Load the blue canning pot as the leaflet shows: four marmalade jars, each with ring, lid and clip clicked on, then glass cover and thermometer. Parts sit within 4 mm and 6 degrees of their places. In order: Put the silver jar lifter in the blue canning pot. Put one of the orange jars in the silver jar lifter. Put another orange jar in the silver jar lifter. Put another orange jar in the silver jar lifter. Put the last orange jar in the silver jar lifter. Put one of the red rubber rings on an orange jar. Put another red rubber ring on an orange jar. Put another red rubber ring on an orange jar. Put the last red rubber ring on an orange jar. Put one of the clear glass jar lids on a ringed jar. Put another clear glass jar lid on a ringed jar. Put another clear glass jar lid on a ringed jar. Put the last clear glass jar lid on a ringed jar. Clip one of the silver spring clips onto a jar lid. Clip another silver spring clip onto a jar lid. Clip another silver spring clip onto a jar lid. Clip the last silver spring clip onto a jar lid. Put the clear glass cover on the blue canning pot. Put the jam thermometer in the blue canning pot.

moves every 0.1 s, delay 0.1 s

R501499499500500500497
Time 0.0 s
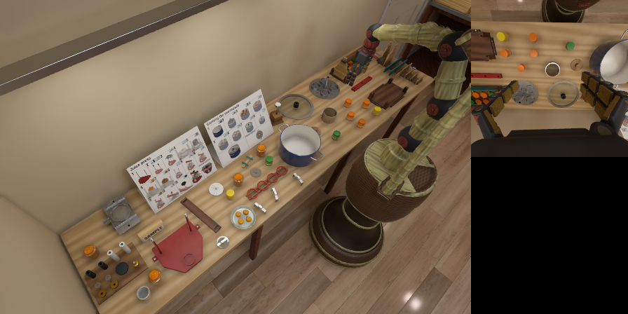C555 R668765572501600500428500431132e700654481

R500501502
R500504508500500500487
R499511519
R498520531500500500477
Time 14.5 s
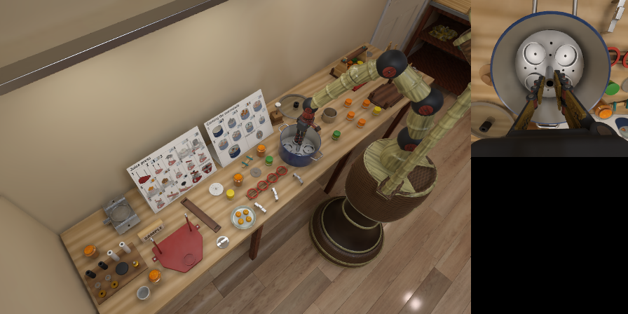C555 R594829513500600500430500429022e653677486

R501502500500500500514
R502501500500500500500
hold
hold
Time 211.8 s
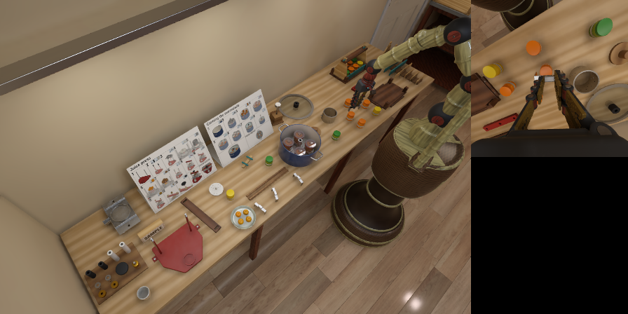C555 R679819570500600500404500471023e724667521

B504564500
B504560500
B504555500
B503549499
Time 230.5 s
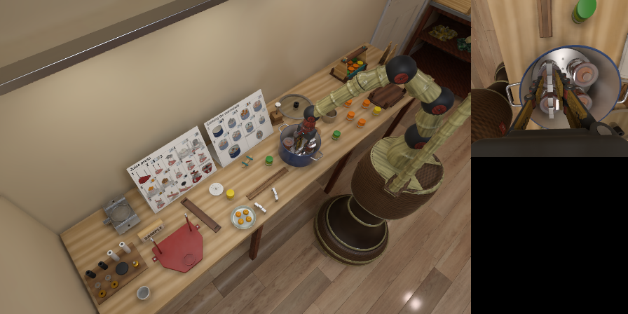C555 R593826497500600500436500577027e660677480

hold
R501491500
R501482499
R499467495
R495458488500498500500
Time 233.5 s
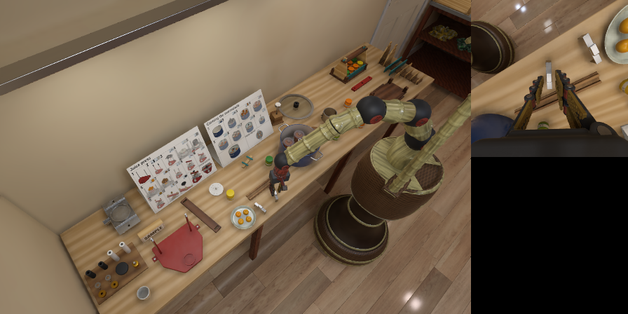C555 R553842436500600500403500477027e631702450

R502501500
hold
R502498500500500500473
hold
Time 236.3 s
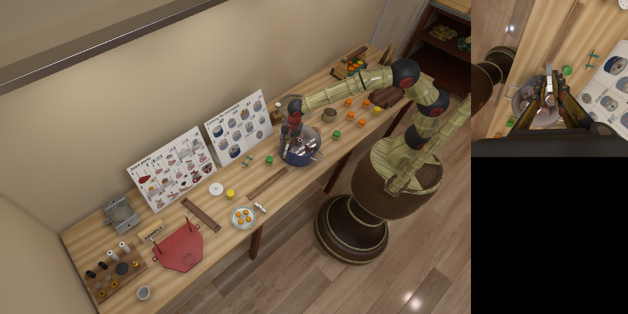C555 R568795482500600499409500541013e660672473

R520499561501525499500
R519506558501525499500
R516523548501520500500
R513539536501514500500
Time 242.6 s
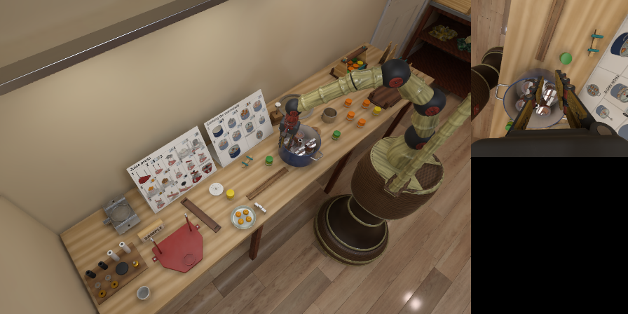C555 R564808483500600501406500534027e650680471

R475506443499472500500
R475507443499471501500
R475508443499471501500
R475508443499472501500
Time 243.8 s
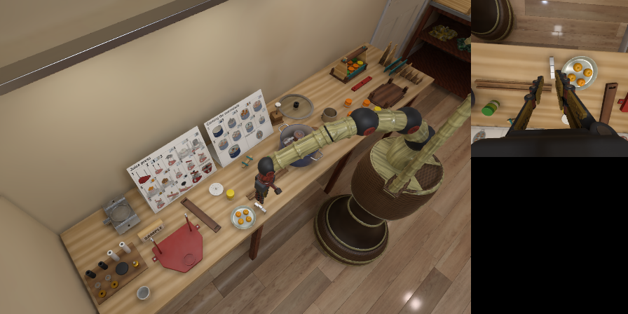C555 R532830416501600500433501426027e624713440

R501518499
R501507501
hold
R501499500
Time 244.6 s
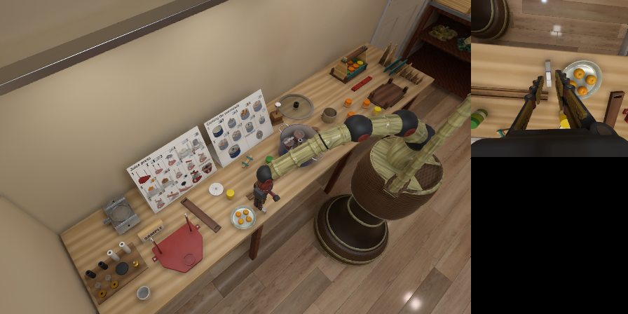C555 R532837416500600500432500426027e622716440

R501515502
R501515500
R501508500
hold
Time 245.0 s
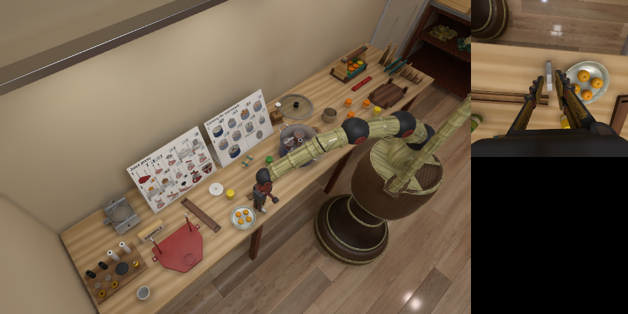C555 R532844416500600500432500426027e621720439

hold
R503498500500500500473
hold
hold
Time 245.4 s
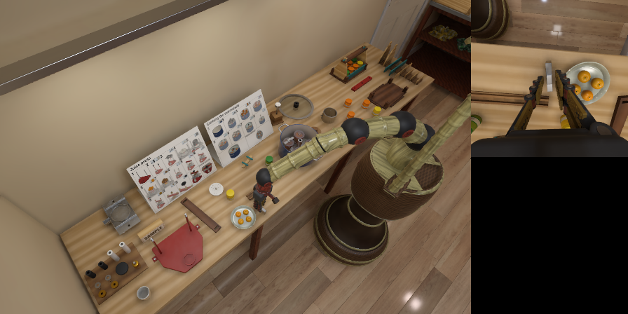C555 R532843416500600500432500426027e621720440

hold
hold
hold
hold
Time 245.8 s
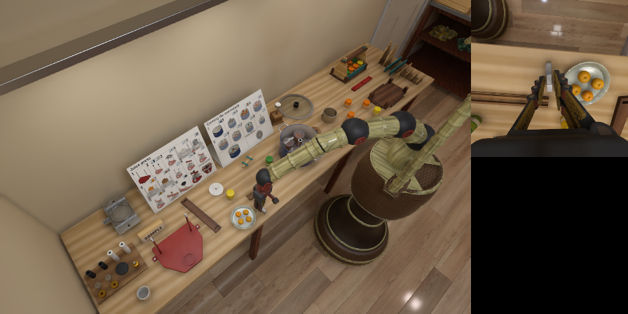C555 R532843416500600500432500426014e621720440

hold
hold
hold
hold
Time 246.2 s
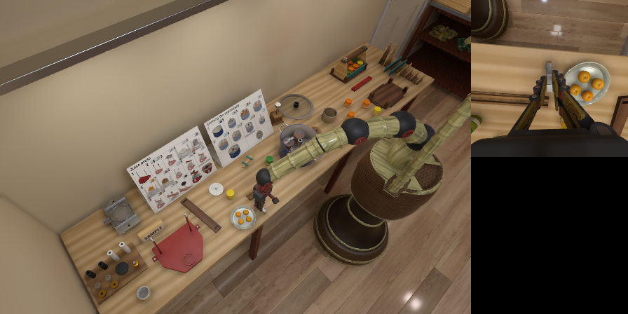C555 R532843416500600500432500426013e621720440

hold
R501491500
R501482500
R502466500
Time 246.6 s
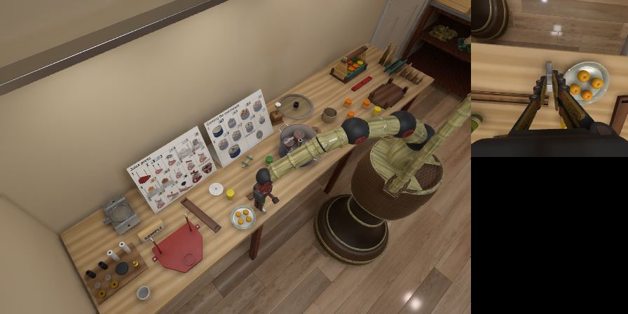C555 R532840416500600500432500426013e622718440

R502454501
R502441501
R504438504501499500500
R510441516501495500500
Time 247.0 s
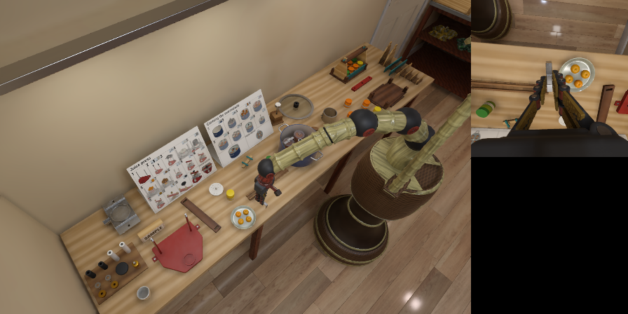C555 R533818417499600500433499426013e627705441

R519450530500489499500
R526465544500484499500
R531478553500481499500
R533487556501479499500
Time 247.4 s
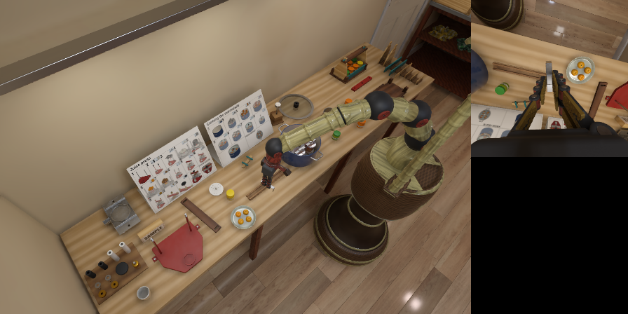C555 R542803434499600499450499413013e638689451

R532488556501479499500
R532489556501479499500
R533489556501479499500
R533489557501480500500
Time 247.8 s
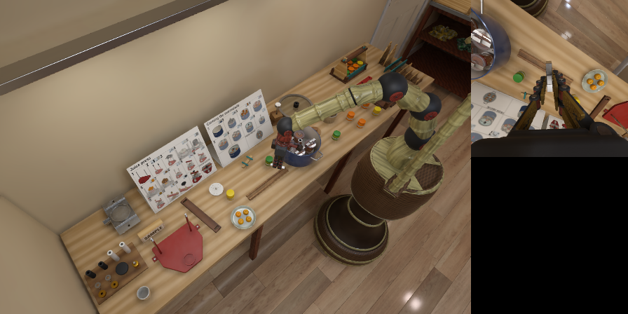C555 R556798458499600499480499402013e650678462

R533490557501480499500
R533491557501479499500
R533493557502479499500
R533496557502479500500
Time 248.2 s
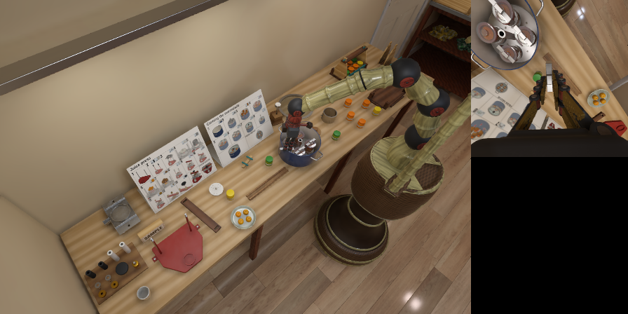C555 R570795482500600499510499401013e661672472

R533497557501479500500
R533498557501480500500
R534499557501480499500
R534501557501479499500
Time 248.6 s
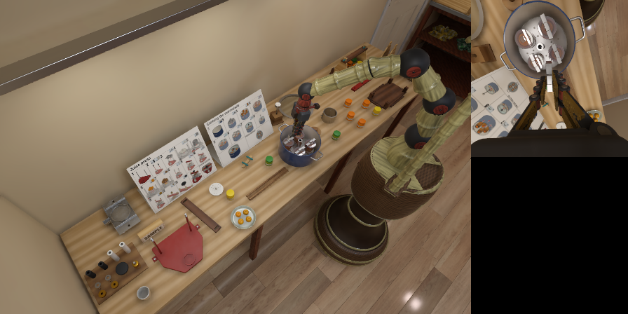C555 R584795506500600499540499408013e669668481

R532505556502479499500
R528522548502482500500
R521538537501487500500
R512547521501493499500
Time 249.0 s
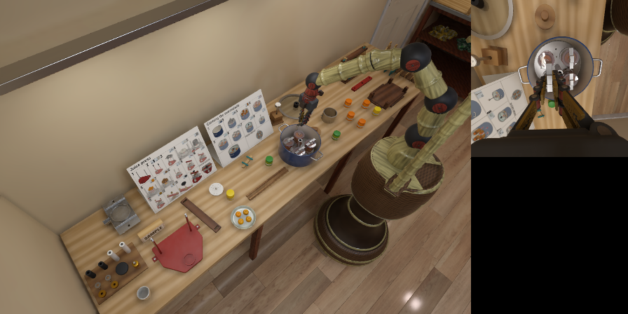C555 R595804527500600499562499422013e670671489

R505546508
R502534501
R502520499
R502508500
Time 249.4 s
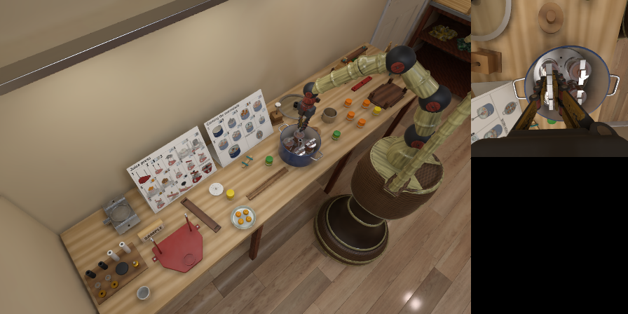C555 R596819529501600500564499423013e664677493

R503502500500500501500
hold
hold
hold
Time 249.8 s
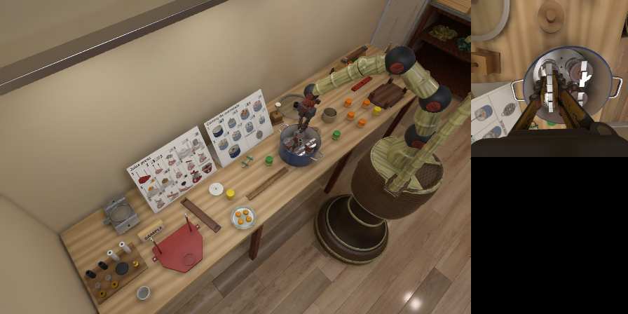C555 R596820529500600500564500423013e664677493

hold
R501498500
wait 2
R501499500
R499500499
R499502499
R500503500
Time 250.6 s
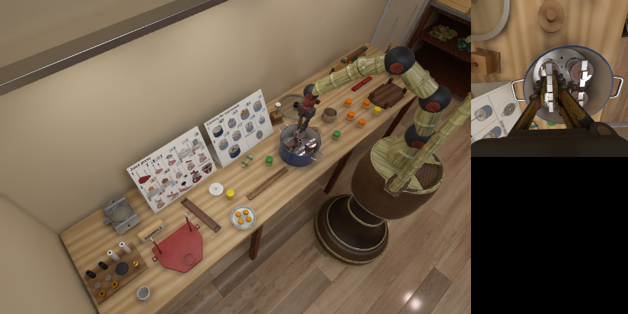C555 R596820528500600500564500423013e663678494

R501503500
R502503500
R502503500
R502503500
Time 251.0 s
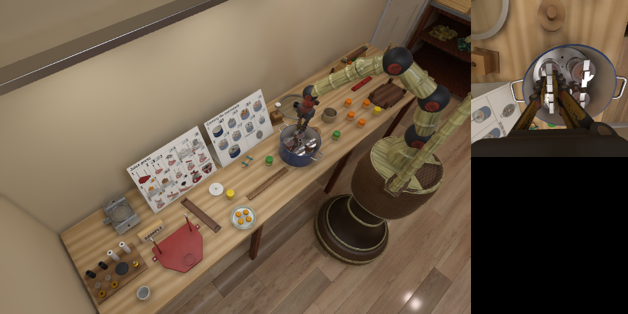C555 R596823528500600500564500423013e662679494

R501503500
R501504500
R501504500
R502503500
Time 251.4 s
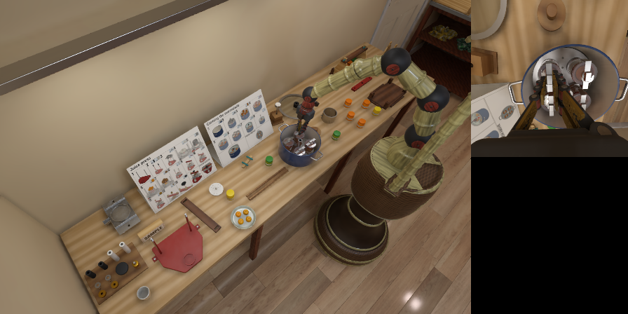C555 R595825528500600500564500423013e661680495

R502502500
hold
hold
R502502499
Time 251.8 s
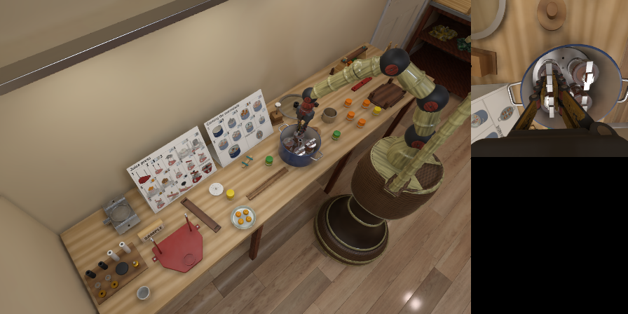C555 R595826529500600500564500423013e660680495

R503503498
R503505498
R503508498
R504510497
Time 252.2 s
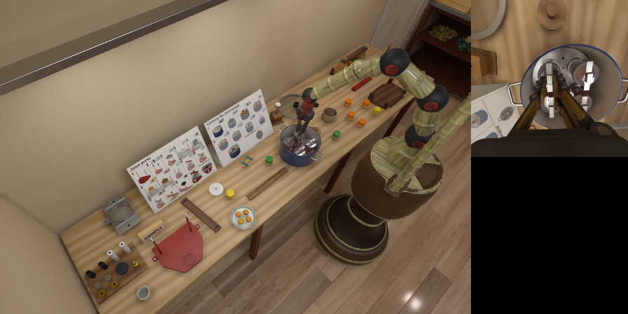C555 R595826528500600500564500423013e660681495

R504511497
R504511498
hold
hold
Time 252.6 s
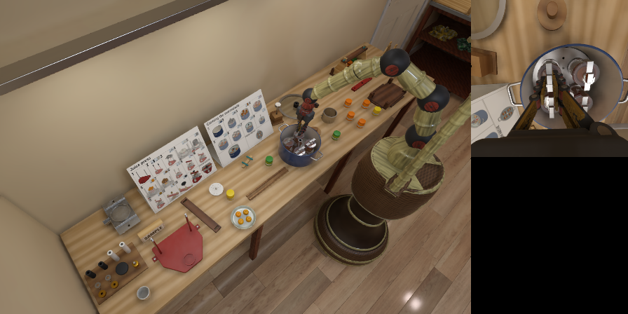C555 R595826528500600501564501423013e660681495

R504507498
R503503498
R503501498
R502499498500499500514
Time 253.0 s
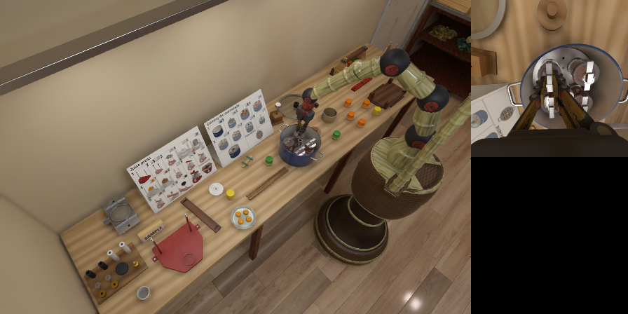C555 R595826528500600501564500423013e660681495

hold
R503499499499500500500
hold
hold
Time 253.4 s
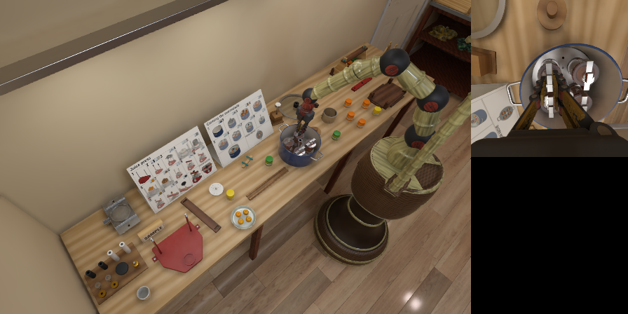C555 R596826528500600500564500423016e660680495

hold
hold
hold
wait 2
R501492500
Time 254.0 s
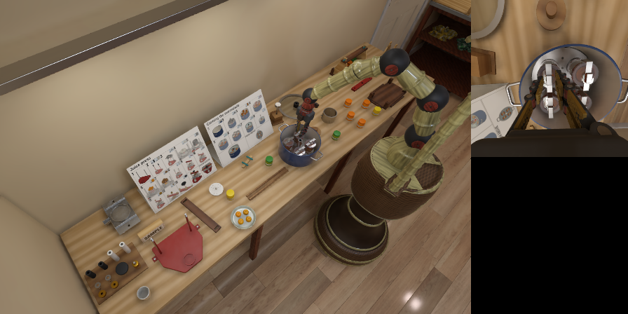C555 R596826528500600500564500423027e660680495

R501483500
R502468502
R502458508500500500504
R504457526
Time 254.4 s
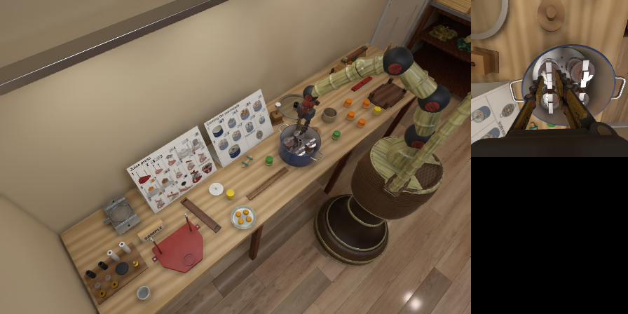C555 R596817529500600500564500423027e666675493

R506466544500500500509
R506481557
R507495563500500499513
R507503565
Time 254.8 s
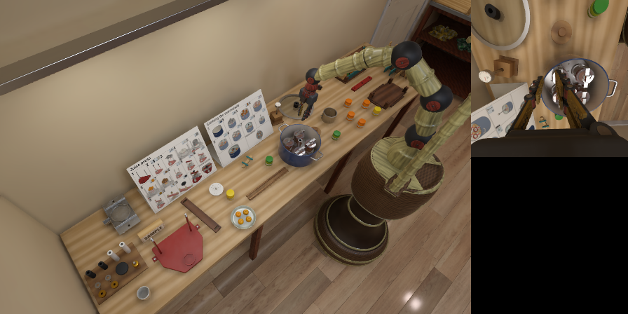C555 R598806548500600500564500423032e668675502

R507506564501500500509
R508509563
R509512562501500500506
R508513562
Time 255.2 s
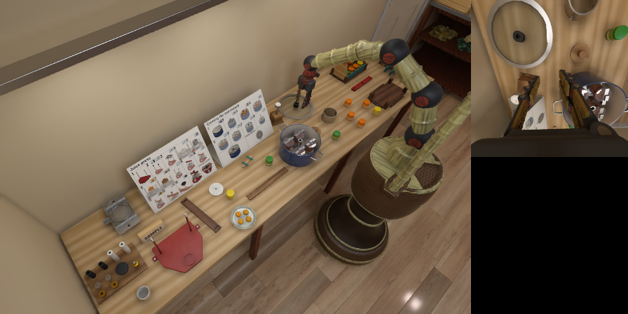C555 R600809576500600499564499423046e665684517

R508517561501500500505
R507527556
R506538546502500501500
R504544529
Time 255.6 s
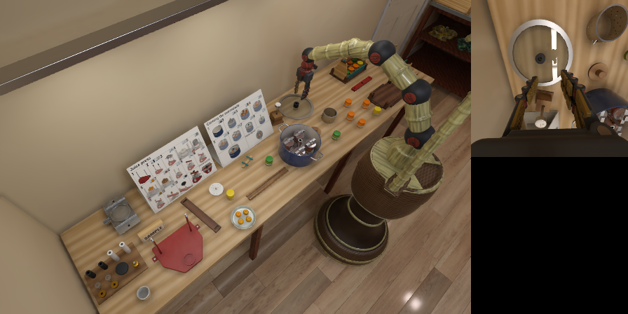C555 R603819601501600499564498423053e661699533

R503544513
R502533503
R501520500
R501508499
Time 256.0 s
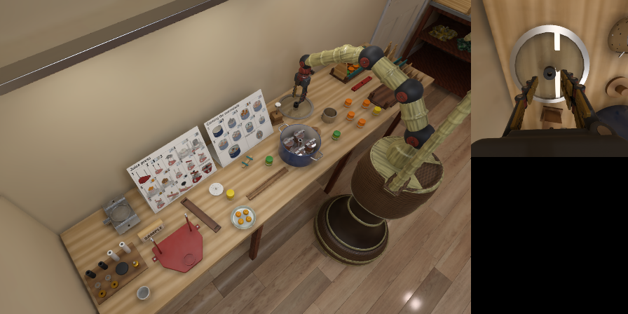C555 R603835607500600500564500423053e659708538

hold
hold
hold
hold
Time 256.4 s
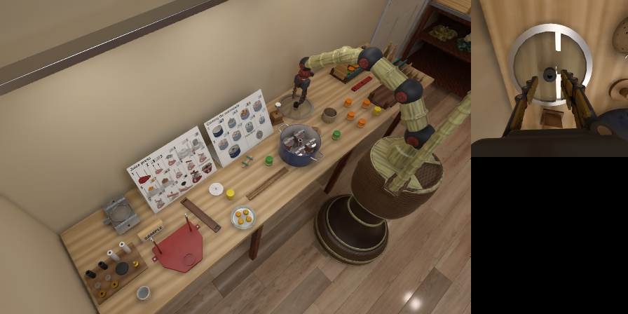C555 R603837607500600500564500423053e659708538

hold
R501499499
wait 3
R500504499
R500510498
R500516498
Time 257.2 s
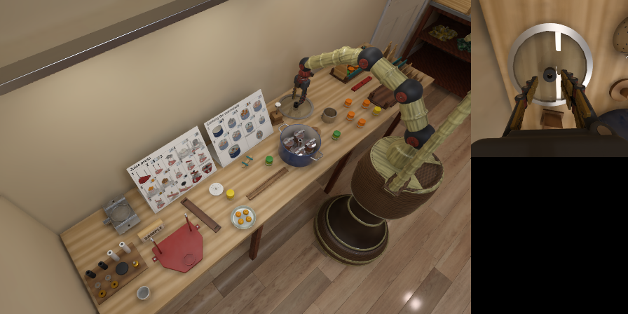C555 R603839606500600500564500423053e658710538

R500517500
R501515500
R502511499
R501505499
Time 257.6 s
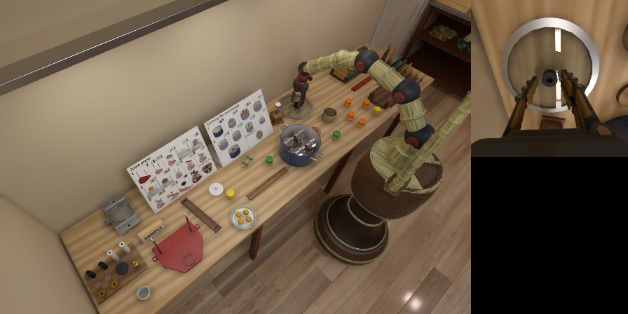C555 R603847606500600500564500423053e657714540

hold
hold
R501498500500500500460
R501498500500500500460
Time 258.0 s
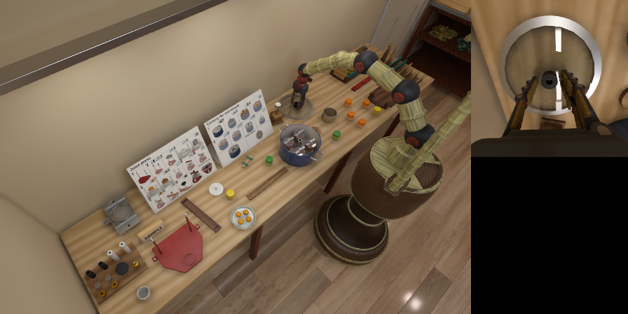C555 R603848606500600500564500423053e657715540

R501498500500500500460
hold
hold
R501498499500500500460
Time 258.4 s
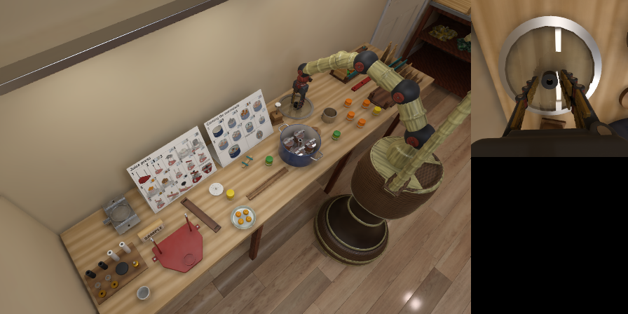C555 R603848606500600500564500423046e657715540

R501498499500500500460
R501498499500500500462
hold
hold
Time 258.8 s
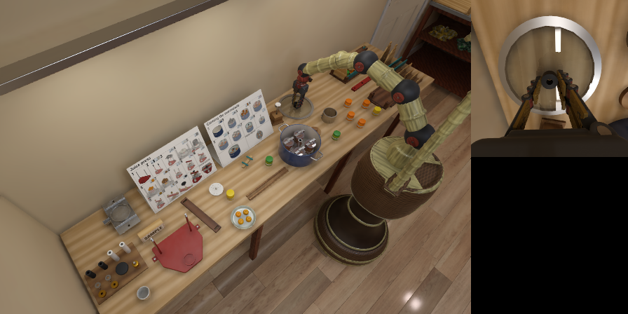C555 R603848606500600500564500423035e657715540

hold
hold
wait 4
R501490499
R501481499
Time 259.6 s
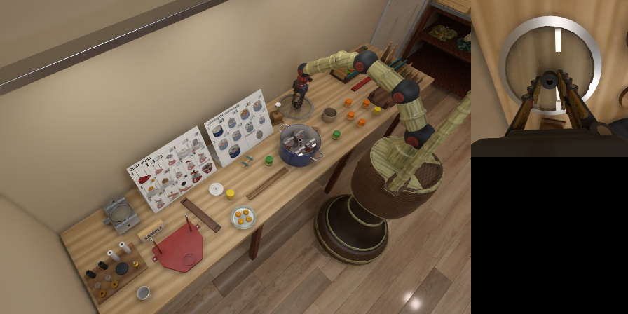C555 R603847606500600500564500423035e657714540

R500464500
R501449499
R501438495
R500434488
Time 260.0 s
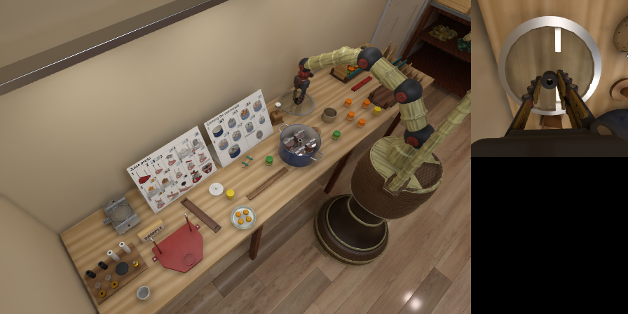C555 R603828605500600500564500423034e661703535

R498437476
R497445464
R496462450
R495477441
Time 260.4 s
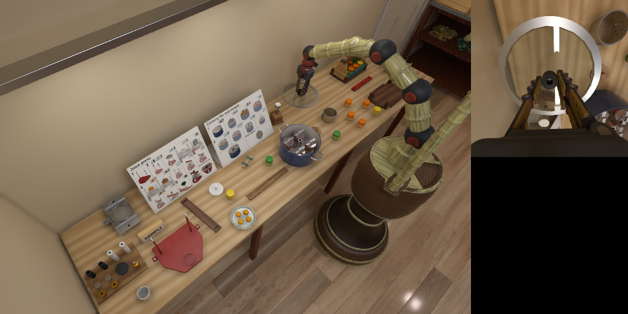C555 R602808594500600501564501423034e665686521

R494489435
R494495434
R495498434
R495500435
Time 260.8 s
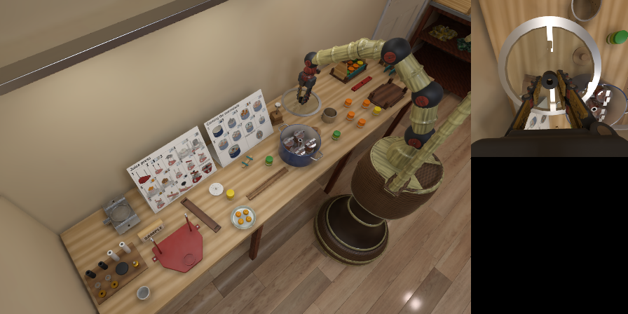C555 R599805566500600501564501423034e668677506

R495501435
R495504435
R495506435
R496508436
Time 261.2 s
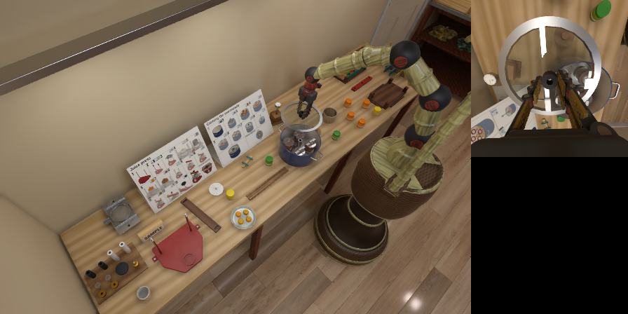C555 R596807538500600501564501423034e668673493

R496509442
R497510451
R498511468
R500510484
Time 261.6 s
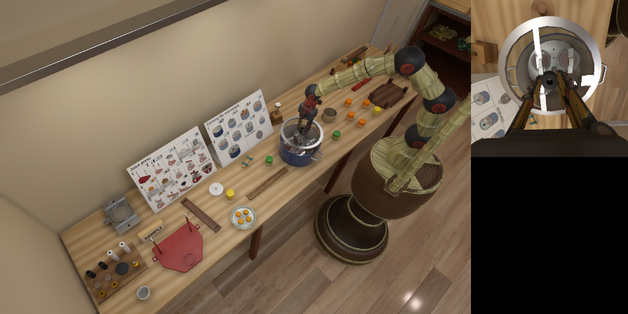C555 R594812514500600501564501423034e667672485

R501505495
R501499499
hold
hold
